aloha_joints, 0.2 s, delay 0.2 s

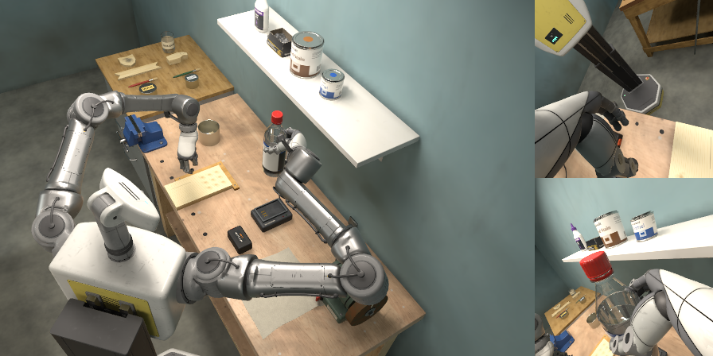R joints 95 110 -76 140 75 -37 115, 548 -277 586, 32 75 -58, 92 -40 -1, 59, tips 13 15 134, 25 89 136, 7 92 135, -11 90 131. L joints 106 37 -116 69 -36 78 36, 640 62 312, 31 -9 -95, 95 10 30, 55, tips 13 -15 134, 25 -86 135, 7 -86 135, -11 -44 71. Torso joints 888. Camera -466 -483 1566, 65 14 -74, 25 -97 3
[1.851, 0.648, -2.016, 1.197, -0.635, 1.353, 0.626, 0.53, 0.013, -0.015, 0.134, 0.025, -0.086, 0.135, 0.007, -0.086, 0.135, -0.011, -0.044, 0.071, 1.663, 1.925, -1.324, 2.450, 1.315, -0.639, 1.999, 0.57, 0.013, 0.015, 0.134, 0.025, 0.089, 0.136, 0.007, 0.092, 0.135, -0.011, 0.090, 0.131, 0.888]

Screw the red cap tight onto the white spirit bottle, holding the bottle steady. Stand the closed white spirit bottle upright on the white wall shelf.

[1.829, 0.783, -1.988, 1.365, -0.608, 1.084, 0.812, 0.53, 0.013, -0.016, 0.134, 0.025, -0.086, 0.135, 0.006, -0.086, 0.135, -0.011, -0.044, 0.072, 1.823, 1.958, -1.128, 2.391, 1.551, -0.973, 2.016, 0.43, 0.009, 0.046, 0.127, 0.024, 0.074, 0.133, 0.007, 0.081, 0.134, -0.010, 0.085, 0.131, 0.888]
